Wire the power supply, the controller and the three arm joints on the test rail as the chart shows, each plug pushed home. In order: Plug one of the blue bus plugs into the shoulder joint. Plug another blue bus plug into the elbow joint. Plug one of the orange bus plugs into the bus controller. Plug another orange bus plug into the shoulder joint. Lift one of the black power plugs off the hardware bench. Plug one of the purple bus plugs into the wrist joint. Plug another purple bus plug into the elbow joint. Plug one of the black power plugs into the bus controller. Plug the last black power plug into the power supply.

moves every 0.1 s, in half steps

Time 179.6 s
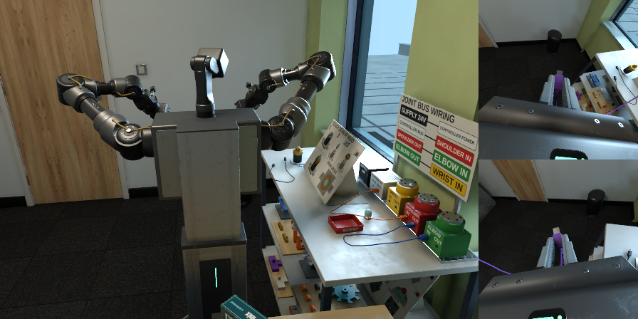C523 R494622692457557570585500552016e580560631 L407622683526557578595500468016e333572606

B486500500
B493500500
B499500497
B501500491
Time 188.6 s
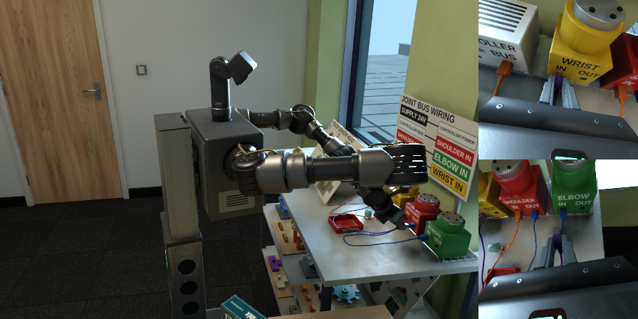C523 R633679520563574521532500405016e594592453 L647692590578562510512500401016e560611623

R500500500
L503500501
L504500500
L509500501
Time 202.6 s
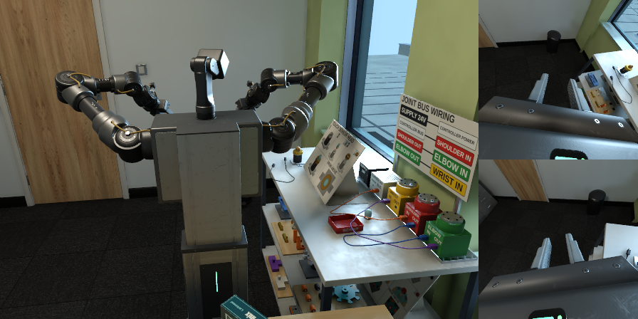C523 R494620691457557570585500553030e584569631 L408618681526557578595500468040e334568601

B507500500
B516500501
B525500501
B533500501
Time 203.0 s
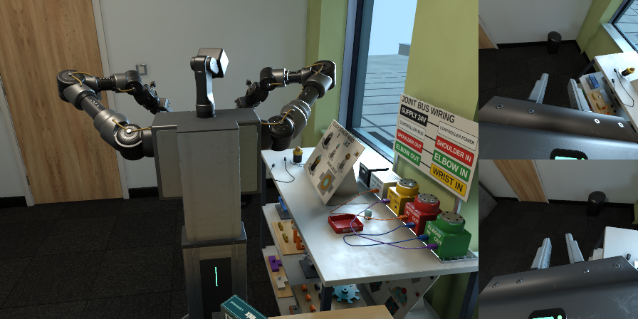C523 R494620696456557570585500553030e584569637 L407617686526557578595500468040e334568607

B541500501
B549500501
B556500501
B561500501
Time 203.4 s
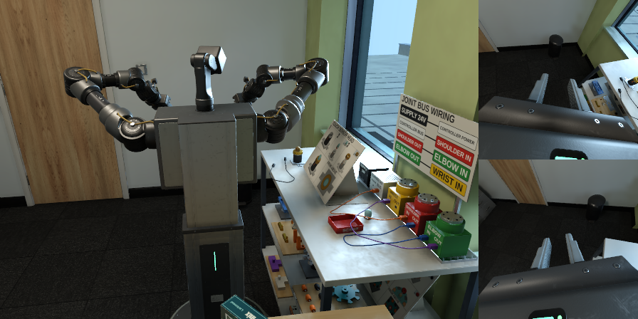C523 R490620721456557570585500553030e581569658 L404617711526557578595500469040e331568627

B563500502
B567500502
B568500502
B569500502
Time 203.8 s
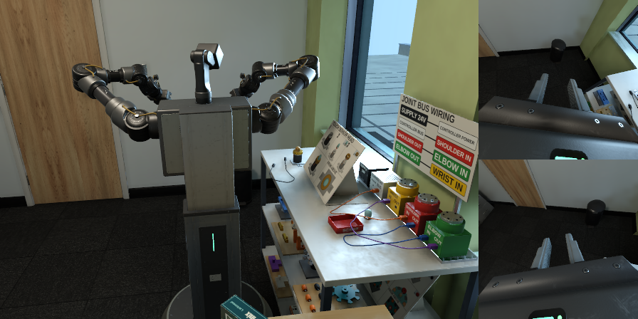C523 R486620750456557569584500554030e577569688 L399618740525557578595500469040e327568656

B567500502
B566500502
B562500501
B556500501
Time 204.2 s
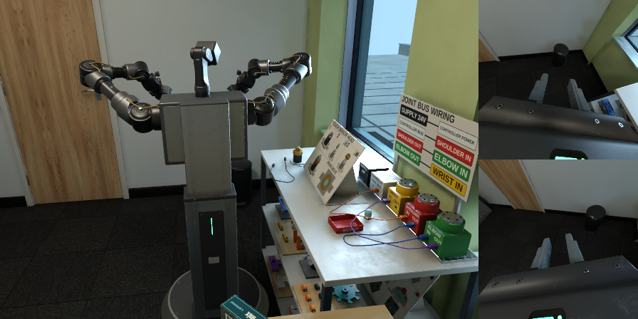C523 R482621779456557569584500554030e573569716 L395618768525557578595500469040e323568683

B551500501
B544500501
B537500501
B528500501
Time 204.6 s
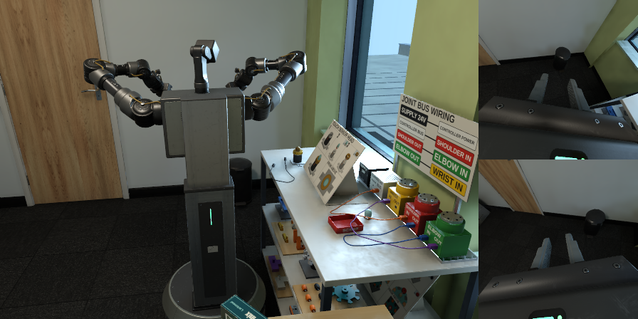C523 R479621797455557569584500554030e570569736 L392618786525557578595500470040e321568702

B519500501
B509500500
B502500497
B500500489
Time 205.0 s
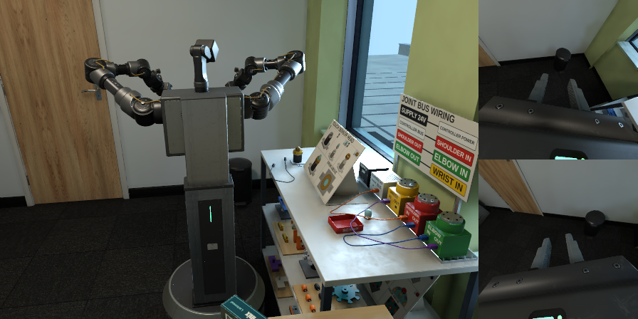C523 R479620800456557569584500554030e569569741 L392618789525557578595500469040e320568708

B500500479
R503502503 L503500503 B499500468
B499500458
L504498500 B500500450
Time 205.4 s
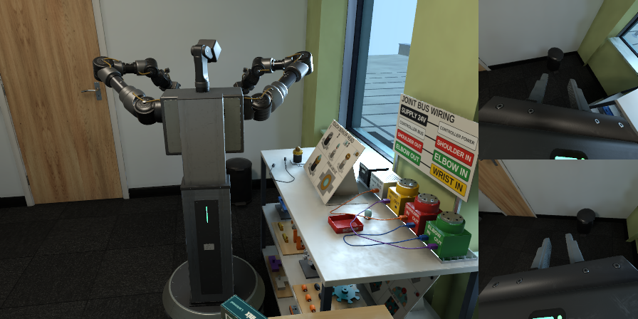C523 R495621797463557573589500545030e578569731 L408618795533557575591500459040e326568719

R503498497 L504498498 B500500442
B500500436
R502500499 B500500431
R502500499 B500500426
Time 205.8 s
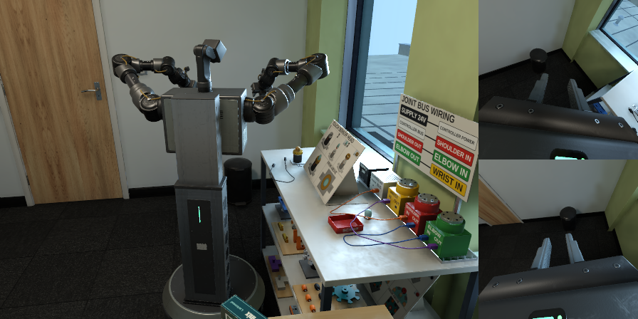C523 R525620786479557579597500526030e592569706 L439618802548557567582500442040e343568743

L502500499 B500500422
B500500421
R501498497 B500500420
B500500423
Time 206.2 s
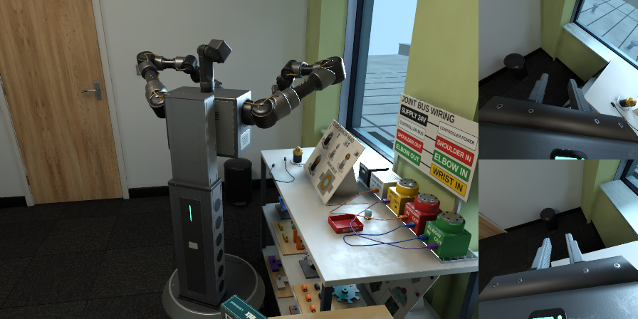C523 R556620765498557582600500502030e602569671 L477618801562557553565500424040e369568767

B500500424
B500500430
B500500434
R498500501 B500500440
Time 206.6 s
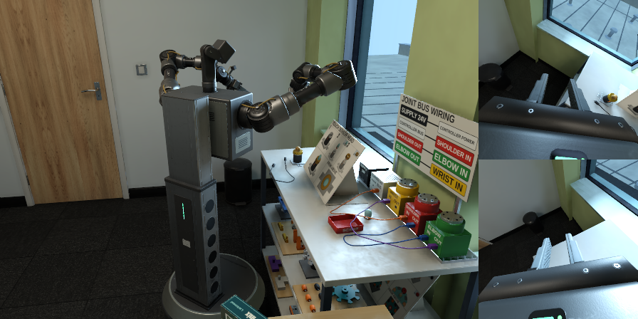C523 R577620744514557581599500483030e604569639 L506618794571557541550500413040e398568783

B500500448
B500500457
L496500502 B500500467
R496500502 B500500476
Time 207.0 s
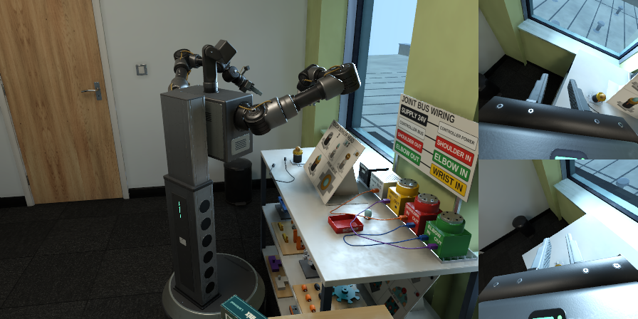C523 R589620726524557578595500470030e601569619 L525618786576557531538500407040e417568790

R497500503 L494500502 B500500486
R497500503
hold
hold
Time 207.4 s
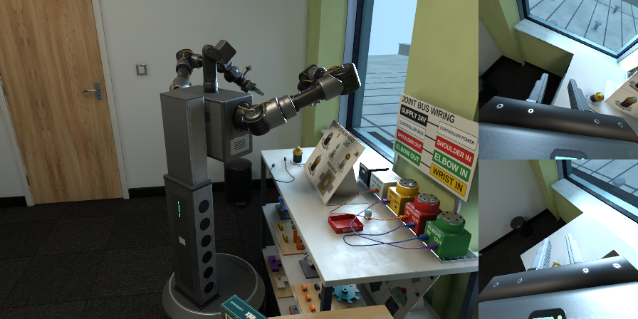C523 R590620723527557578595500467030e601569615 L528618784577557529535500406040e420568791

hold
hold
R493518503493498503500
R482536508483496505500
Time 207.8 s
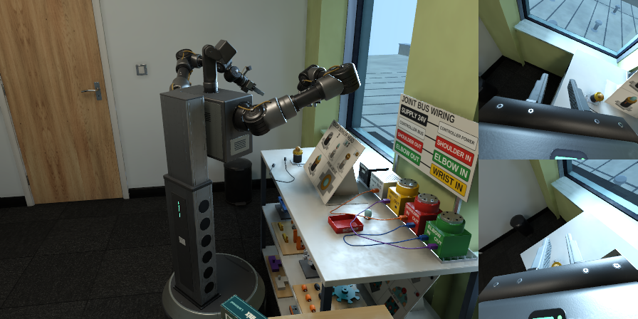C523 R589623724525560576595500468030e600569616 L528618784577557529535500406040e420568791

R470558515473494509500
R462572518467492510500
R460580519463492511500
R461580516461492510497e480496587
